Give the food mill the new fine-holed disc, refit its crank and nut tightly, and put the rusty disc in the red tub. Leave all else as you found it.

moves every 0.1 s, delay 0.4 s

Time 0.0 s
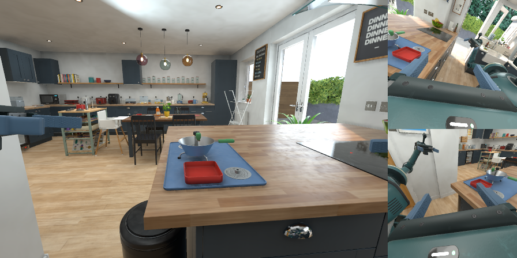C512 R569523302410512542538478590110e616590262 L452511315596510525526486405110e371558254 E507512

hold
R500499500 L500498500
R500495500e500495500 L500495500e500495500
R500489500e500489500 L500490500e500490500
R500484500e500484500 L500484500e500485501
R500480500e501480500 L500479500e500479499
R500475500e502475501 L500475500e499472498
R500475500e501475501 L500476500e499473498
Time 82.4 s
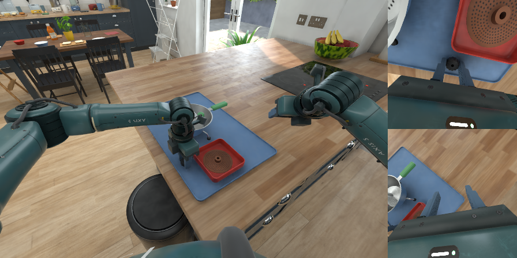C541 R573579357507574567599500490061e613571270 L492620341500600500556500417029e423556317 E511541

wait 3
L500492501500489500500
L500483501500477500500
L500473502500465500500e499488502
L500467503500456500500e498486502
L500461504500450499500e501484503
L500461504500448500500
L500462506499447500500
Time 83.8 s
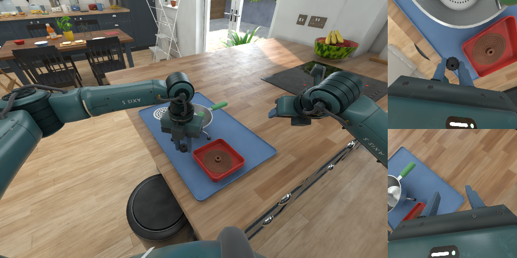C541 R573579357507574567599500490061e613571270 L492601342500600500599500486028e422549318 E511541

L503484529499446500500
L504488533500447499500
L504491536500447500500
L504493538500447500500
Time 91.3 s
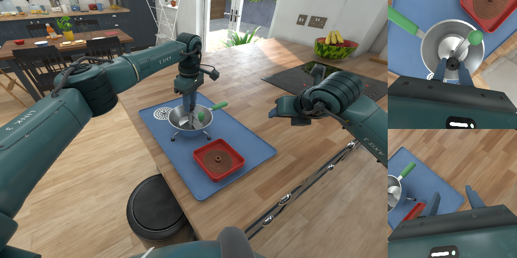C541 R573579357507574567599500490061e613571270 L496590383500600500437500422028e452539322 E511541

L501501499500558500511
L501501499500537500500
L501501499500515500500
L500500500
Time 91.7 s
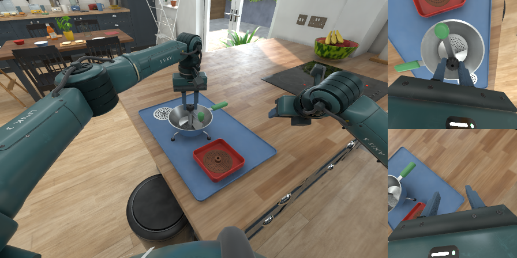C541 R573579357507574567599500490061e613571270 L496590383500600500400500500028e452539322 E511541

L500500500500500500500
hold
hold
L500500500500475500500
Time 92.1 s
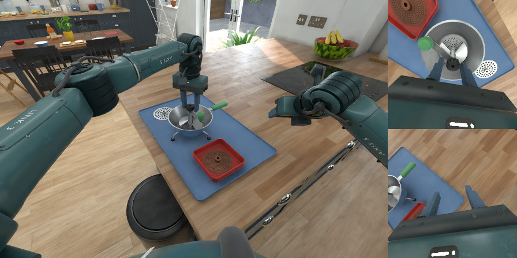C541 R573579357507574567599500490061e613571270 L496590382500600500410500543039e452539322 E511541

L500500500500450500500
L500500500500439500500
L500500500500439500500
L500500500500438499500
L500500500500437499500
L500500501500438500500
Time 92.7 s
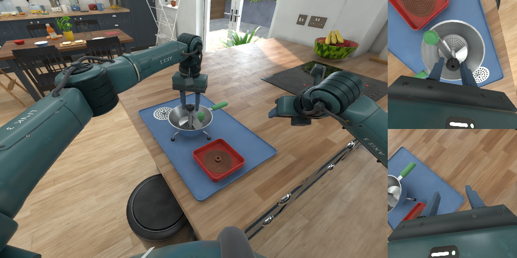C541 R573579357507574567599500490061e613571270 L496590382500600500401500510039e452539322 E511541

L500500501500438500500
L500500500500438500500
L499500500500438499500
L499500500500438500500
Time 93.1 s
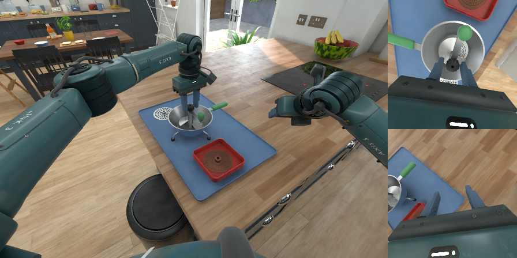C541 R573579357507574567599500490061e613571270 L496590382501600500430501429039e452539322 E511541

L500500500500437500500
L501499500500438500500
L500500500500438500500
L499500500500438500500
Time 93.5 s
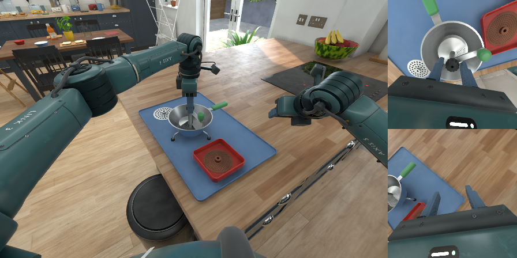C541 R573579357507574567599500490061e613571270 L496590382500600501510501401039e451539322 E511541

L500500500500437500500
L500500500500438499500
L500500500500438499500
L499500500500438500500
